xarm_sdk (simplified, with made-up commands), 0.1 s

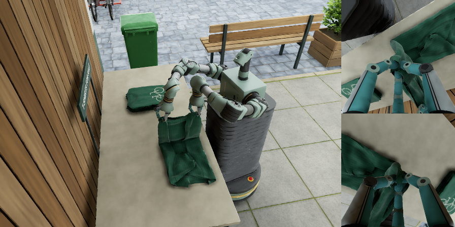R 612 40 1061, 27 -6 -96, -14 -99 2, 2, tips 0 -11 143, 7 4 142, -6 4 142. L 395 77 1062, 0 0 -100, 16 99 0, 3, tips 0 11 144, 8 -3 143, -8 -4 143. Base. Camera 956 1159 2117, -26 -71 -65, -93 37 -4
right.set_servo_cartesian([611.7, 40.1, 1061.0, 178.9, -16.1, -8.0])
right.set_gripper_position(11)
right.move_thumb(0.0, -10.7, 143.4)
right.move_index(7.5, 4.1, 142.3)
right.move_middle(-6.2, 4.4, 142.0)
left.set_servo_cartesian([395.1, 76.8, 1061.7, -179.8, 0.3, 170.8])
left.set_gripper_position(17)
left.move_thumb(0.0, 10.8, 143.5)
left.move_index(8.1, -3.4, 142.7)
left.move_middle(-7.9, -3.7, 142.8)
base.move(0.0, 0.0, 0.0)

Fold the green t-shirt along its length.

right.set_servo_cartesian([608.7, 25.5, 1062.0, 179.0, -16.1, -8.1])
right.set_gripper_position(90)
right.move_thumb(0.0, 8.6, 131.3)
right.move_index(-16.2, -8.6, 123.1)
right.move_middle(16.4, -9.6, 123.7)
left.set_servo_cartesian([392.1, 61.5, 1062.2, -179.8, 0.3, 170.8])
left.set_gripper_position(95)
left.move_thumb(0.0, -8.2, 131.0)
left.move_index(-16.8, 9.6, 123.4)
left.move_middle(17.1, 10.0, 123.3)
base.move(2.0, 9.2, -0.1)
